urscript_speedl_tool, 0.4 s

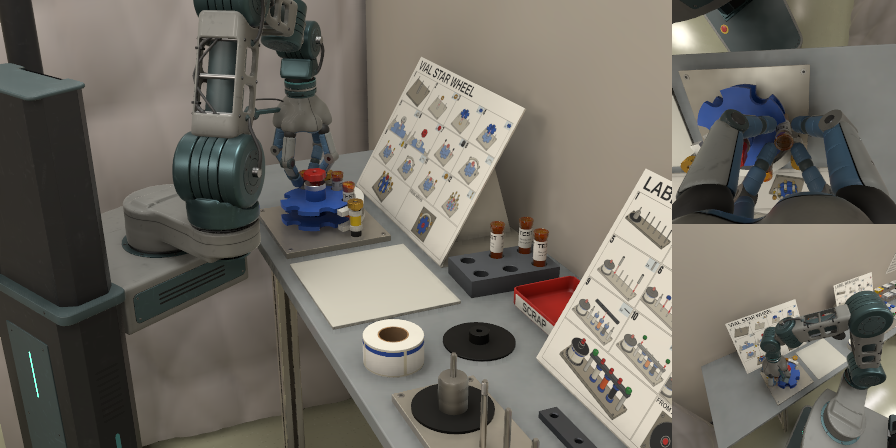R -81 597 1619, 0 100 1, 48 -1 88, 35, tips 0 -27 157, 27 0 158, 0 27 158, -27 0 158. Base. Camera 687, -1 40 92, 100 4 0

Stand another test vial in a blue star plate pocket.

speedl(in_tool([0.000, 0.000, -0.033, 0.00, 0.00, 0.00]), a=5)
rq_move(200)
set_thumb([0.000, 0.000, 0.000])
set_index([0.000, 0.000, 0.000])
set_middle([0.000, 0.000, 0.000])
set_ring([0.000, 0.000, 0.000])
set_base([0.000, 0.000, 0.000])
